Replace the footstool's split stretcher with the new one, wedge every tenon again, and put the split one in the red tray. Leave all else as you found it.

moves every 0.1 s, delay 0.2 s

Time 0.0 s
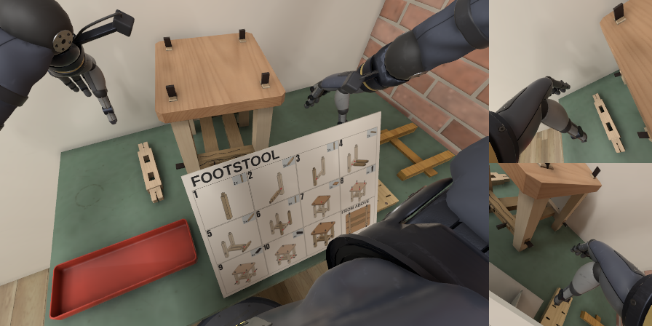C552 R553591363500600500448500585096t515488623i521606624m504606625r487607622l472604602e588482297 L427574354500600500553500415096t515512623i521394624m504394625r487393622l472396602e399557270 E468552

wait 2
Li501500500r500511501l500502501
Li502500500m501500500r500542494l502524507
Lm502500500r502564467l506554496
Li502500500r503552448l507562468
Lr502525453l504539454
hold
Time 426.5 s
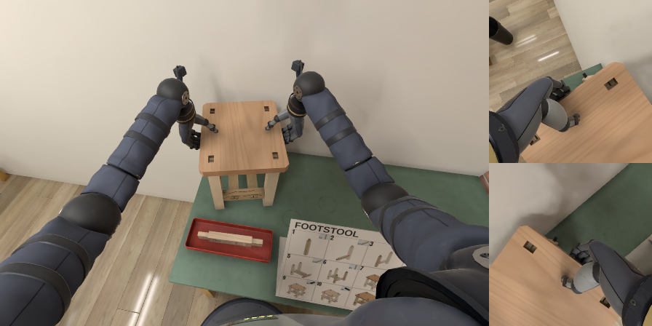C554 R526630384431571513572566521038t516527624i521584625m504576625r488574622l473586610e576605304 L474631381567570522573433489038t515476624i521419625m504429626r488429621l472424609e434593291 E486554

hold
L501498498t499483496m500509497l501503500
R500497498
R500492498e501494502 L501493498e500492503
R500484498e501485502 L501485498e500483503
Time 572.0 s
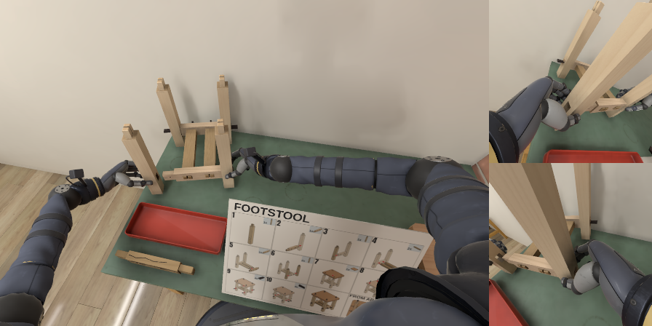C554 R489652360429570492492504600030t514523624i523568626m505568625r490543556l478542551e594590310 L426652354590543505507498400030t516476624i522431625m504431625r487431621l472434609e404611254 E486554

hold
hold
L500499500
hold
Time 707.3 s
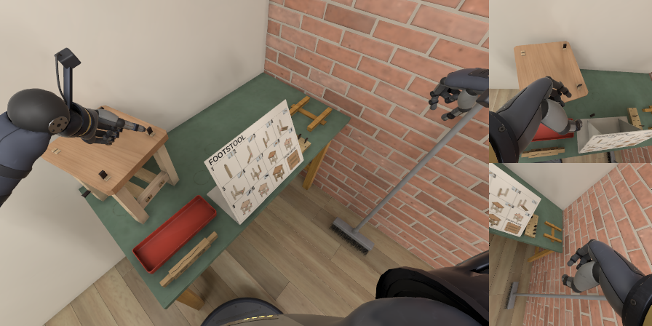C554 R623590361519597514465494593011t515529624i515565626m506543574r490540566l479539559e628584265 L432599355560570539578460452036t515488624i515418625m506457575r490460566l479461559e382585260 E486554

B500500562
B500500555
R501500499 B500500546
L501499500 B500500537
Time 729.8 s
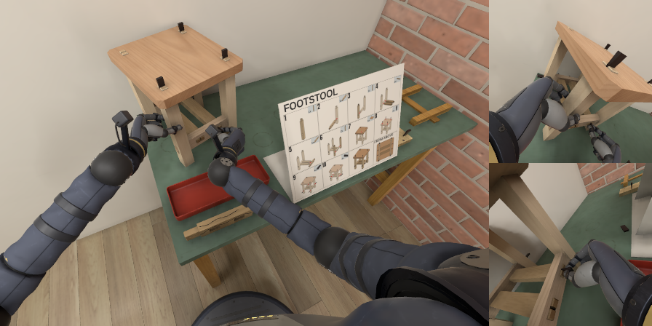C554 R484632385447541574582502557000t515539624i516553625m507545563r490543556l478541551e551621286 L453607368568542560566500425018t515476624i515431625m506455563r490458556l478458551e395605253 E486554

R500500500
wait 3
Rt504523490i505476488
Rt501507498i501493498
Rt500499500i500501500
Rt500498500i500502500
Rt500497500i500503500
Rt500496500i499505500m500500501
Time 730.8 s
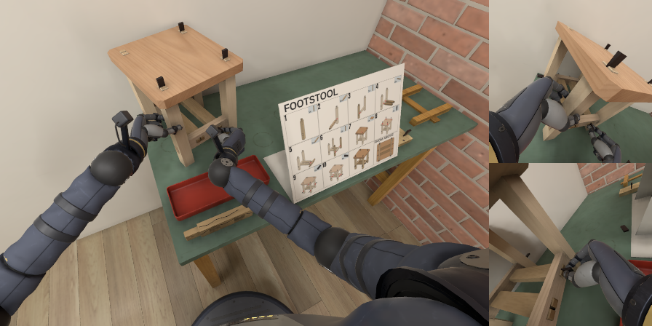C554 R484632384448541574582502557000t515538624i516554626m507545563r490543556l478541551e551621286 L453607368568542560566500425018t515476624i515431625m506455563r490458556l478458551e395605253 E486554

Rt501490500i499510500m500501504r500500503l500499501
Rt501489500i499508500m500500505r500498506l501498505
Rm500499508r500496506l501499504
Rt500499500r500498505l501499503
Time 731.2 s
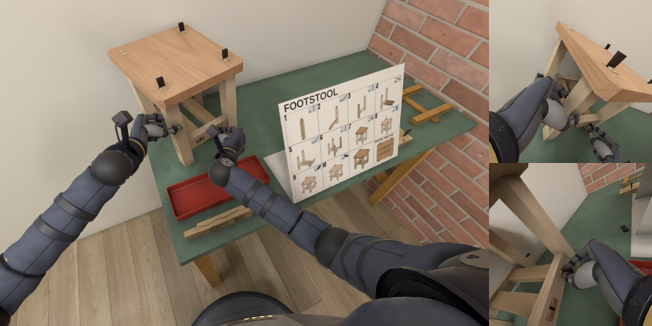C554 R484632384447541574582502557003t515534624i516559626m507545564r490543556l478541551e551621286 L453607368568542560566500425018t515476624i515431625m506455563r490458556l478458551e395605253 E486554

Rm500500503r500501503l500499505
Rm499500502r500501503
Rr500500502
hold
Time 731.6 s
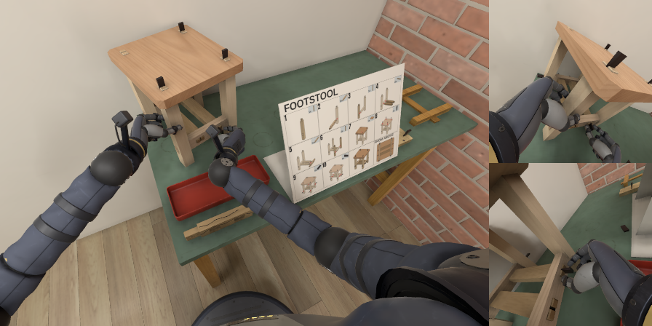C554 R484632385447541574582502557012t515527624i515565626m507544572r490541563l479539556e551621286 L453607368568542560566500425018t515476624i515431625m506455563r490458556l478458551e395605253 E486554

Rm500500502r500499501
R502499498
R508499490
R515497483500500499500
R515492480500500497500
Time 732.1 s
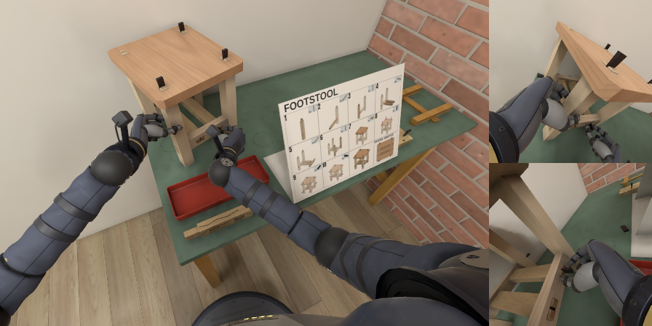C554 R484632384447541574582502557011t515528624i515565626m506544574r490540566l478539559e551621286 L453607368568542560566500425018t515476624i515431625m506455563r490458556l478458551e395605253 E486554

R511483482501500494500
R502469485502500489500e504499503
R497457489502500485500e496495513
R496449493502499483500e492492518
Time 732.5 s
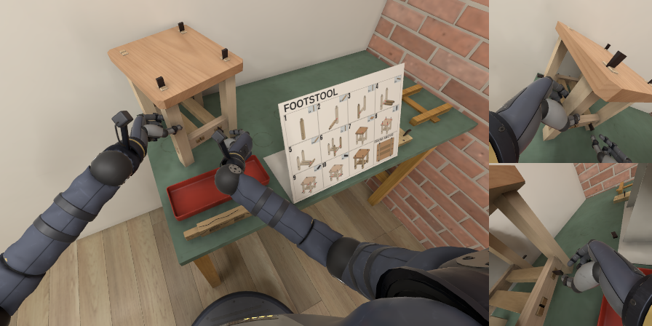C554 R490628377449543574582498557011t515528624i515565626m506544574r490540566l478539559e557623281 L453607368568542560566500425018t515476624i515431625m506455563r490458556l478458551e395605253 E486554

R498446494502498483500e492490521
R504445496502497483500e497488524
R510446499501496483500e501486526
R516448503500494484500e507483527
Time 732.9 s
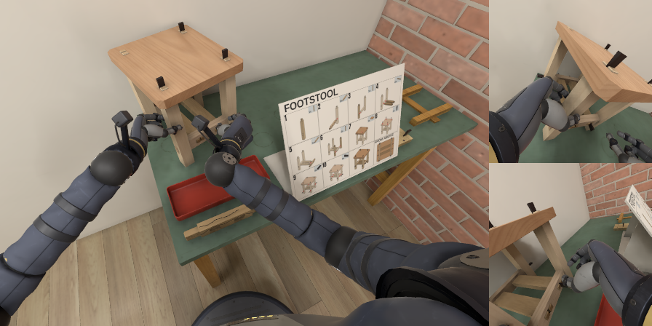C554 R489608373459552575578477558011t515528624i515565626m506544574r490540566l478539559e555620288 L453607368568542560566500425018t515476624i515431625m506455563r490458556l478458551e395605253 E486554

R522451505498493485500e513481527
R530455508497492487500e520480526
R536460510496492488500e526479524
R542467512495492489500e532478520
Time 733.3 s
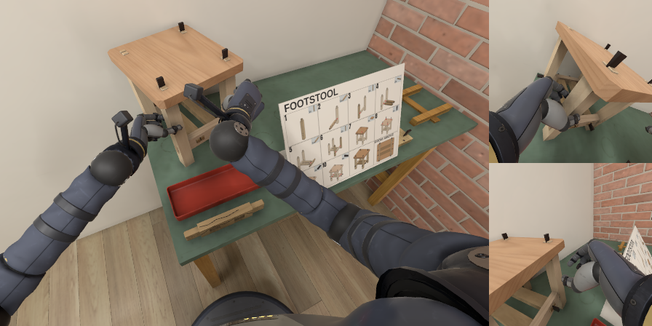C554 R496586373467561572566460564011t515528624i515565626m506544574r490540566l478539559e558613299 L453607368568542560566500425018t515476624i515431625m506455563r490458556l478458551e395605253 E486554

R546473513494492490500e537478515
R549478512493491491500e540479510
R550483511493491491500e542480504
R551488511493492492500e543481499
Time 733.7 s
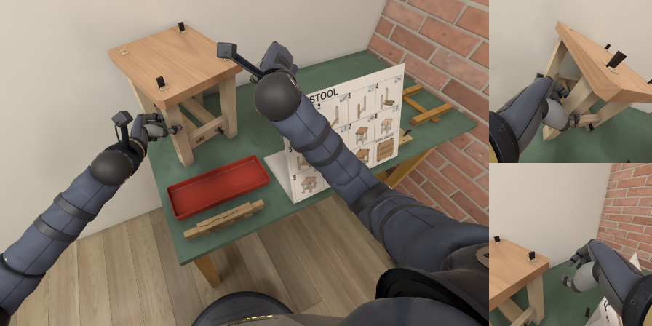C554 R513572378470572563550456574011t515528624i515565626m506544574r490540566l478539559e571604308 L453607368568542560566500425018t515476624i515431625m506455563r490458556l478458551e395605253 E486554

R552492510493492492500
R553496508493492492500
R554499507493492493500
R553501505493492493500
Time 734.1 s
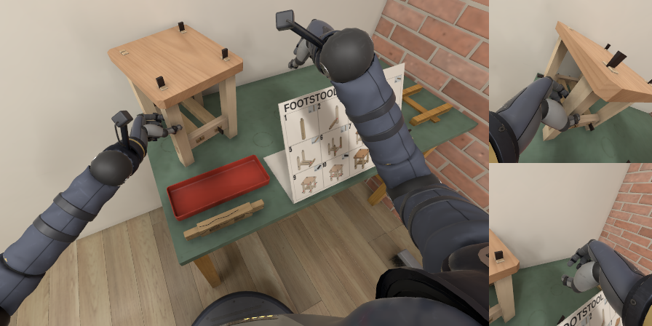C554 R535567382472581551535459584011t515528624i515565626m506544574r490540566l478539559e590596308 L453607368568542560566500425018t515476624i515431625m506455563r490458556l478458551e395605253 E486554

R553503504494493492500
R553505503495493492500
R553508503495492492500
R552510502494492492500
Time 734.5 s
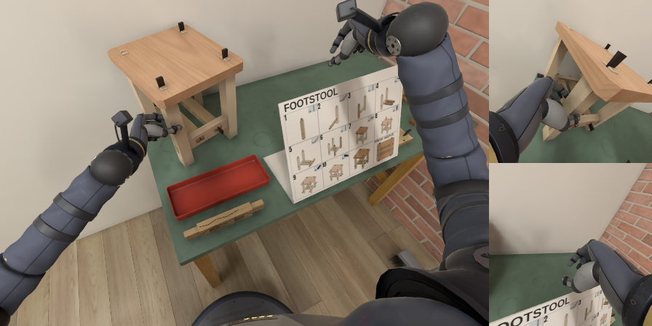C554 R558568384477589540520464591011t515528624i515565626m506544574r490540566l478539559e606589300 L453607368568542560566500425018t515476624i515431625m506455563r490458556l478458551e395605253 E486554

R551512502495493491500
R551514501495493491500
R550517501495493491500
R549519501496493490500
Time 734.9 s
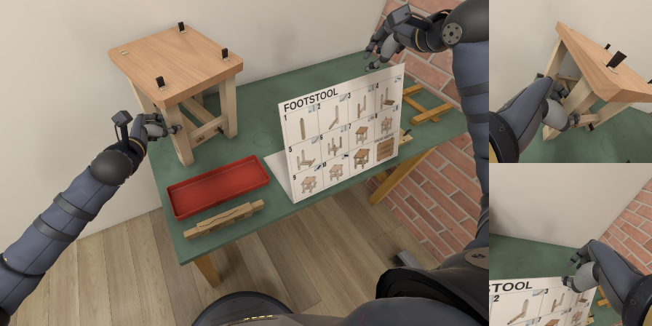C554 R581572385484594530505470595011t515528624i515565626m506544574r490540566l478539559e618583291 L453607368568542560566500425018t515476624i515431625m506455563r490458556l478458551e395605253 E486554

R548521502497493490500
R547524502497493490500
R545527502497493489500
R543530503497493489500
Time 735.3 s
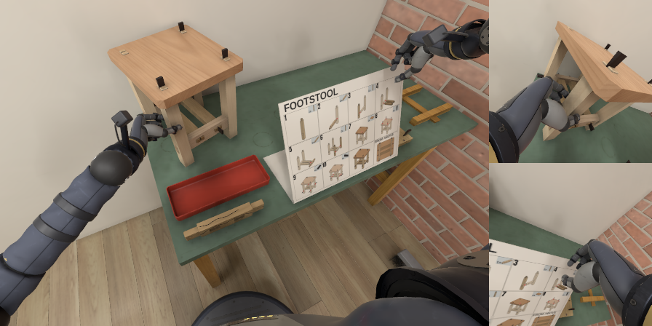C554 R605582386495597522489477597011t515528624i515565626m506544574r490540566l478539559e624579283 L453607368568542560566500425018t515476624i515431625m506455563r490458556l478458551e395605253 E486554

R541532504498494489500
R539535504498494488500
R536538504499494487500
R533540506500493487500
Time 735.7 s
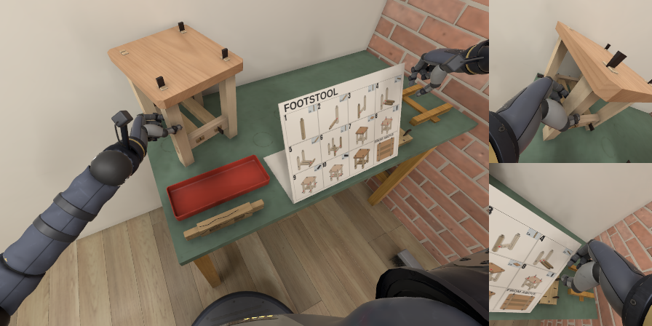C554 R622593387507598519478483596011t515528624i515565626m506544574r490540566l478539559e626578281 L453607368568542560566500425018t515476624i515431625m506455563r490458556l478458551e395605253 E486554

R530542507501493488500
R525543508502494488500
R520542508502495489500
R515537507503495490500
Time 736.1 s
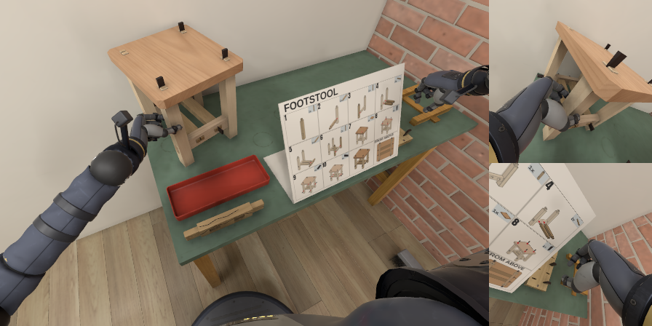C554 R637610389522595520466489593011t515528624i515565626m506544574r490540566l478539559e624581282 L453607368568542560566500425018t515476624i515431625m506455563r490458556l478458551e395605253 E486554

R510531507503496492500 Lt503474492i504529490r500499500
R507526506502497494500
R504520504502498495500
R502511502 L500500499
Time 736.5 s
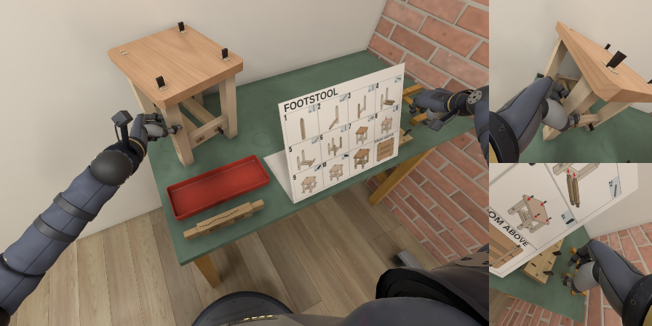C554 R645626393534591525458491590011t515528624i515565626m506544574r490540566l478539559e620586284 L453606368568542560566500425018t515476624i514431625m506455563r490458556l478458551e395605253 E486554

hold
hold
hold
hold
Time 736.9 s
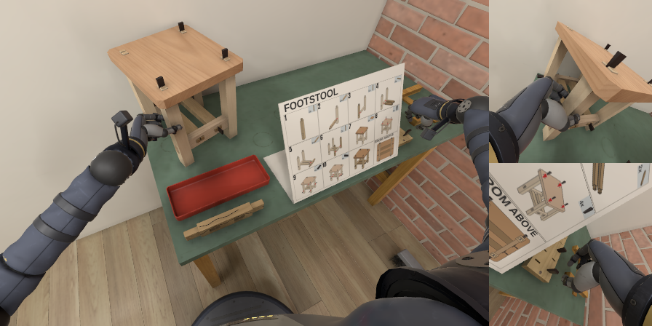C554 R646632394537589527456491589011t515528624i515565626m506544574r490540566l478539559e618588285 L453606367568542560566500425018t515476624i514431625m506455563r490457556l478458551e395605253 E486554

R500506498500500499500
R500513497501500499500
R500516497
R500515498501500500500
R500513499
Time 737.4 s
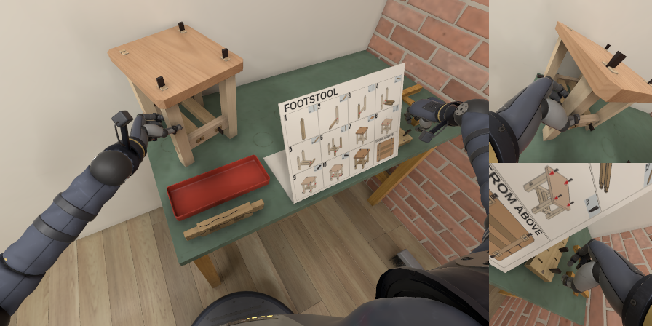C554 R646634393538588527456491589011t515528624i515565626m506544574r490540566l478539559e618589284 L453606367568542560566500425018t515476624i514431625m506455563r490457556l478458551e395605253 E486554

R499510500
R499505500
hold
hold
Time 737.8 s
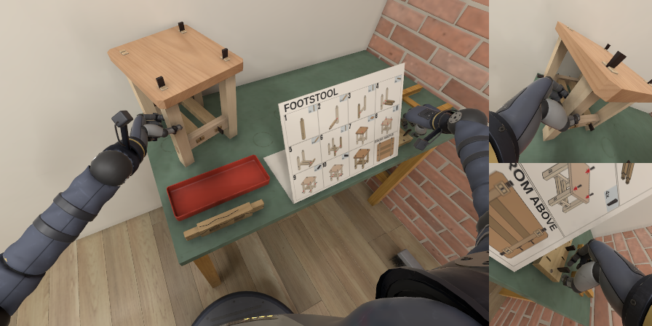C554 R646640393538588528456491589011t515528624i515565626m506544574r490540566l478539559e616591284 L453606367568542560566500425018t515476624i514431625m506455563r490457556l478458551e395605253 E486554

R500500500
Rt499503500i500495500
Rt499504500i500494500
hold
Rt500504501i501494500
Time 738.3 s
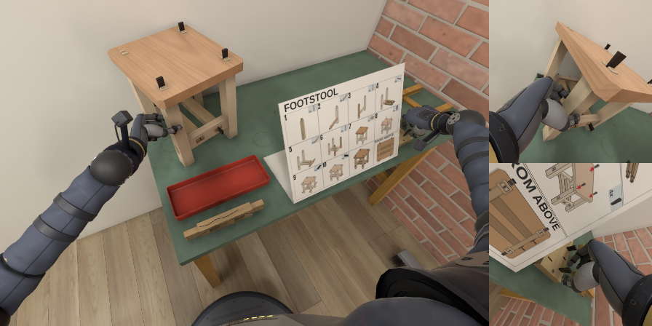C554 R646641393538588528456491589009t515529624i515563626m506544574r490540566l478539559e616592285 L453606367568542560566500425018t515476624i514431625m506455563r490457556l478458551e395605253 E486554

Ri501494500
Rt501504500i501494500
Rt500506499i500494499
Rt500507500i500497500
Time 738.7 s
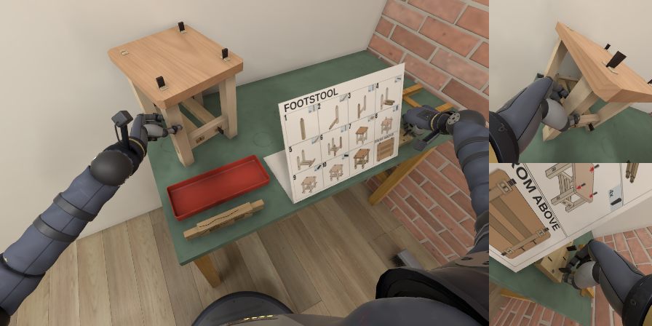C554 R646640393538588528456491589001t515534625i516555626m506544574r490540566l478539559e616592285 L453606367568542560566500425018t515476624i514431625m506455563r490457556l478458551e395605253 E486554

Rt500501499i500497499
Rt501505498i501492497m500500499
Rt501508496i502487495m500500497r500500497l501501497
Rt501510497
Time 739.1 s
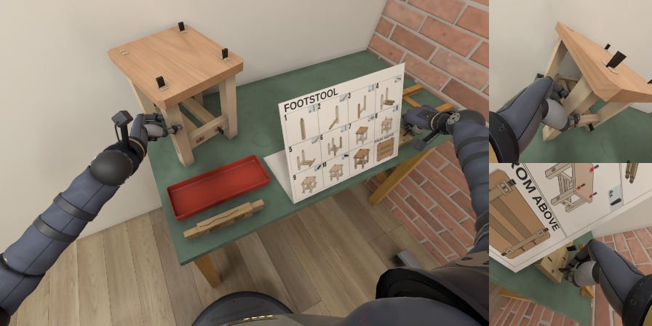C554 R646640393538588528456491589000t515536625i516554626m506544574r490540566l478539559e616592285 L453606367568542560566500425018t515476624i514431625m506455563r490457556l478458551e395605253 E486554

Rt501510497i502489496m500500497r500500497
Rm500500497r500500497l501501498
Rm500500497r500500497l501500498
R500494499t501509497m500500497l500500498
R500485499i502490497m500500497r500500497l500500498
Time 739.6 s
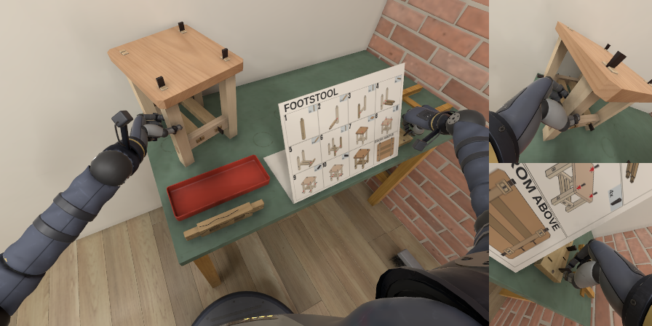C554 R646641393538588528456491589000t515536624i516553626m506544570r490540562l479540556e616592285 L453606367568542560566500425018t515476624i514431625m506455563r490457556l478458551e395605253 E486554

R501476498t501508498m500500497l500500498
R500471498500500501500i501491497m500500497r500501497l500501498
R499465497500500505500m500500497l500501498 Lt502474491i505529489
R497461495499501511500
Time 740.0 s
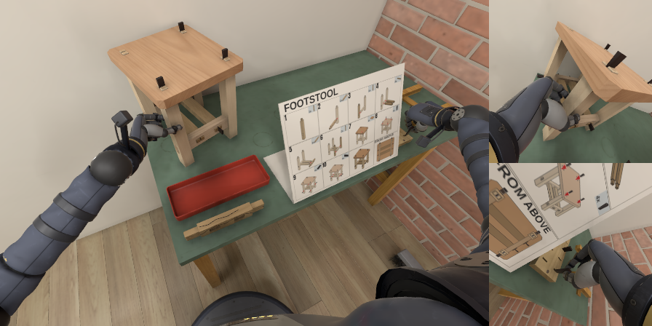C554 R646635393538588528456491589000t515536624i517553626m506544567r491540559l479540554e618590283 L453606367568542560566500425018t515476624i514431625m506455563r490457556l478458551e395605253 E486554

R493456494500501515500m500501498r499501499l500501499
R489454494500502516500
R484454493500502516500i501492497r499502499
R479455493501503515500
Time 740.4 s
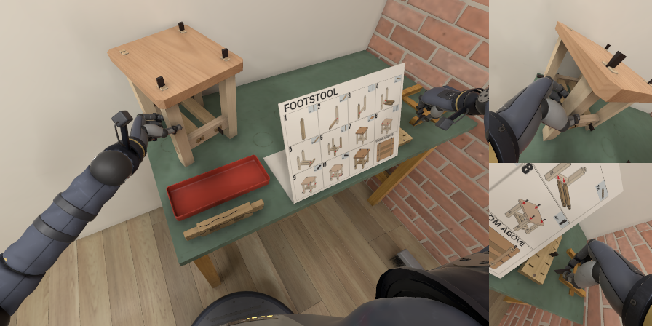C554 R644619391526592528459485590000t515536624i516552626m506544564r490541557l478541552e622584282 L453606367568542560566500425018t515476624i514431625m506455563r490457556l478458551e395605253 E486554

R475458493501503514500
R471461493501504513500
R468464493501504512500
R465466493501505511500
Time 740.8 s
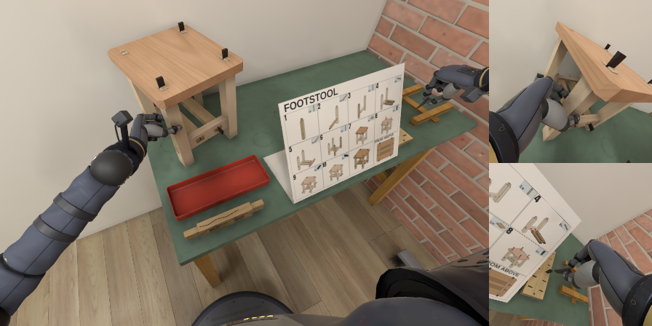C554 R635600388506596528467475591000t515536624i516553626m506545563r490543556l478542551e625580279 L453606367568542560566500425018t515476624i514431625m506455563r490457556l478458551e395605253 E486554

R463469493501505511500
R461471493501505510500
R460474493500505509500
R458476493500506509500
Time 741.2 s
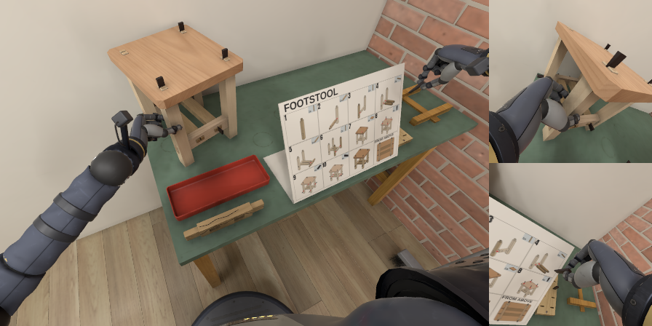C554 R620585385493595530478469592000t515536624i516553626m506545563r490543556l478542551e626580277 L453606367568542560566500425018t515476624i514431625m506455563r490457556l478458551e395605253 E486554

R456478493500506508500
R455480493500506508500
R454482493500506508500
R454484493500506508500
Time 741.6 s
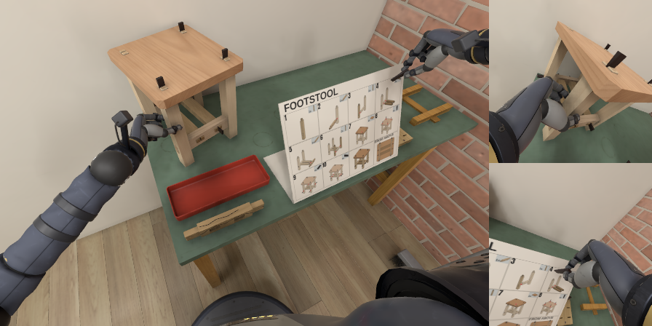C554 R602575383484594531490467594000t515536624i516553626m506545563r490543556l478542551e626580278 L453606367568542560566500425018t515476624i514431625m506455563r490457556l478458551e395605253 E486554

R453487492499506507500
R453489492499506507500
R452490492499506508500
R452492492499506508500
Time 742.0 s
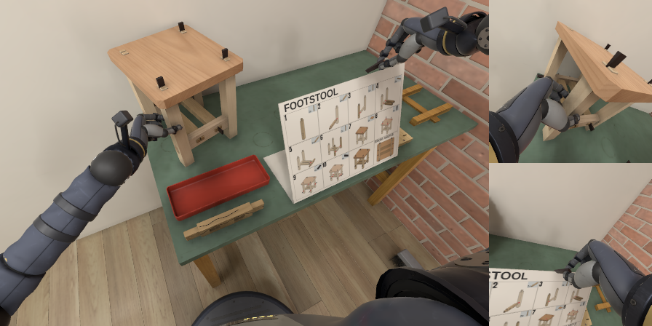C554 R582568380477592533502467594000t515536624i516553626m506545563r490543556l478542551e625578283 L453606367568542560566500425018t515476624i514431625m506455563r490457556l478458551e395605253 E486554

R451495491499505508500
R451497490499505508500
R452498490498506508500
R452500490498506508500
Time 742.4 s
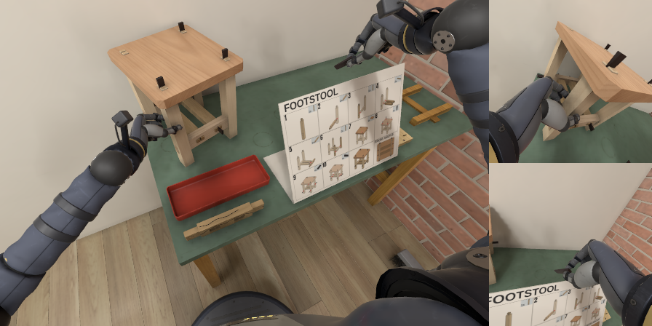C554 R561565376470589534514469594000t515536624i516553626m506545563r490543556l478542551e619580293 L453606367568542560566500425018t515476624i515431625m506455563r490457556l478458551e395605253 E486554

R452503490498505508500
R452506490499505508500
R452508489499506509500
R452510489499506509500
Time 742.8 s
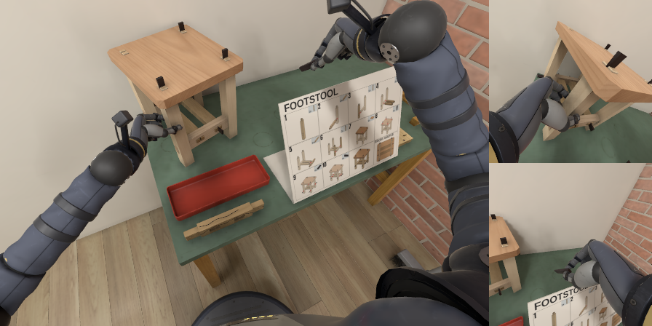C554 R540565372462586535526474593000t515536624i516553626m506545563r490543556l478542551e605585305 L453606367568542560566500425018t515476624i515431625m506455563r490457556l478458551e395605253 E486554

R453512489499505509500
R455515489499505510500 Lt501474492
R456518489499506510500
R456521489500506510500e466519497
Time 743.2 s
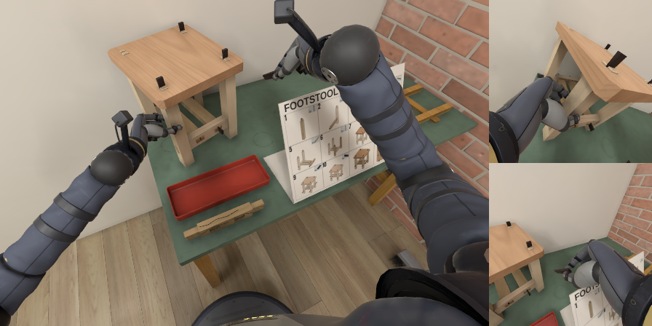C554 R519569368454581537537479591000t515536624i516553626m506545563r490543556l478542551e588592311 L453606367568542560566500425018t515476624i515431625m506455563r490457556l478458551e395605253 E486554

R458524489501506510500e470520492
R460528489501506511500e472523486
R463532490501506511500e475525481
R466535491502507511500e479525478
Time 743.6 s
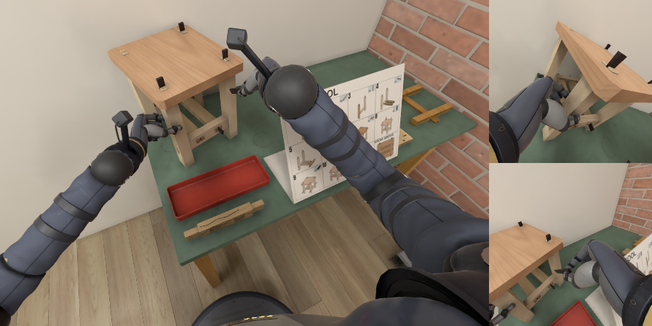C554 R500578364446573542547485587000t515536624i516553626m506545563r490543556l478542551e574601310 L453607367568542560566500425018t515476624i515431625m506455563r490457556l478458551e395605253 E486554

R470539492503507511500e484524474
R474543493504507511500e489523471
R479546495504508510500e493521470
R485548497505508510500e495519471
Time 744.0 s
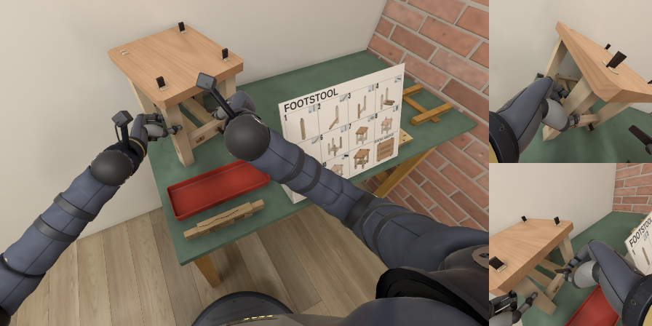C554 R485592360440563549558492581000t515536624i516553626m506545563r490543556l478542551e564611301 L453607367568542560566500425018t515476624i515431625m506455563r490457556l478458551e395605253 E486554

R491549498505509509500e498516472
R496549500505509508500e499513475
R500544501505508507500e499510479
R503538502504507505500e499508484
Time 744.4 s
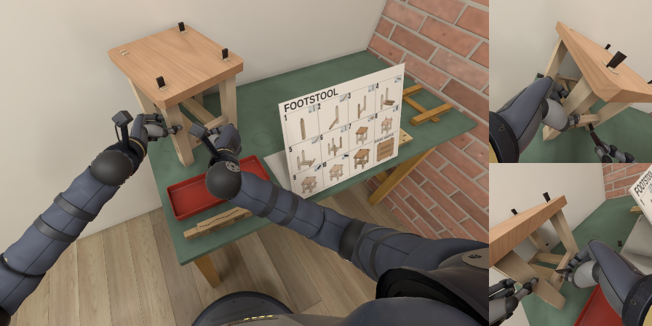C554 R478612359438550561568495573000t515536624i516552626m506545563r490543556l478542551e562619289 L453607367568542560566500425018t515476624i515431625m506455563r490457556l478458551e395605253 E486554

R505531502503506504500e499505489
R505525503502505503500
R501517506503503504500
R493510511505502505500
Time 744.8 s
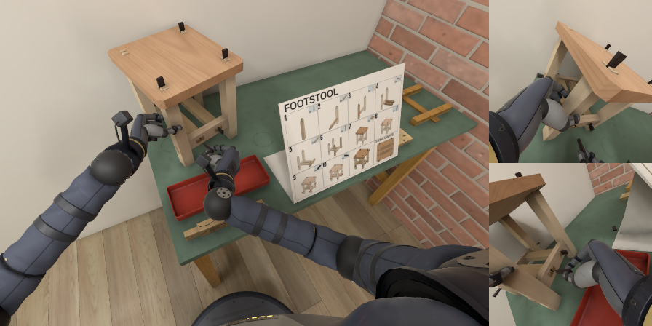C554 R479629361441541570576497565000t515536624i516552626m506545563r490543556l478542551e561623282 L453607367568542560566500425018t515476624i515431625m506455563r490457556l478458551e395605253 E486554

R490505511505501504500
hold
hold
hold
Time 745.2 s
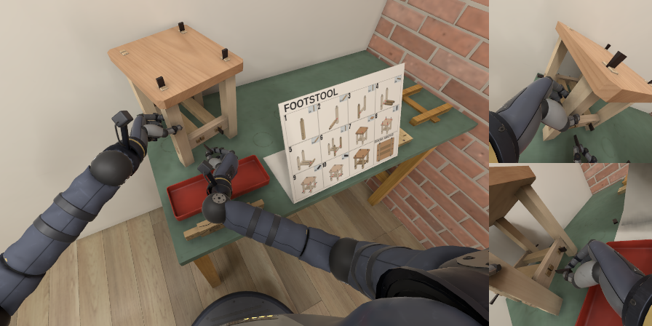C554 R477634365442533574578498562000t515536624i516552626m506545563r490543556l478542551e558623281 L453607367568542560566500425018t515476624i515431625m506455563r490457556l478458551e395605253 E486554

R500499500
hold
hold
R500499500t502509497i501493497
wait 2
